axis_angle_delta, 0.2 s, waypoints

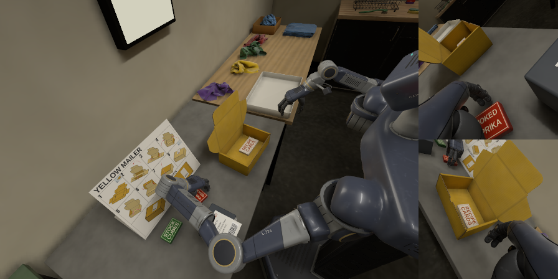R 361 -300 185, 0 0 -100, 82 57 1, 67, tips 16 6 124, 24 87 125, 7 87 125, -10 40 66, -22 39 59. L 538 254 20, 0 0 -100, 16 99 0, 76, tips 14 -1 125, 23 -92 126, 6 -92 125, -10 -40 67, -22 -40 59. Base. Camera 198 536 834, 45 -52 -72, -81 -58 -8

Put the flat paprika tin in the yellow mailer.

right position: 0.1 -0.1 0.0; gripper: 6.8; thumb: 0.0 -0.1 0.0; middle: 0.0 0.0 0.0; ring: 0.0 0.0 0.0; little: 0.0 0.0 0.0
left position: 0.1 0.0 -0.3; rotation: 0.07 -0.23 -0.97 0.5; thumb: 0.0 0.0 0.0; index: 0.0 0.0 0.0; middle: 0.0 0.0 0.0; ring: 0.0 0.0 0.0; little: 0.0 0.0 0.0
base: -0.1 0.0 0.0
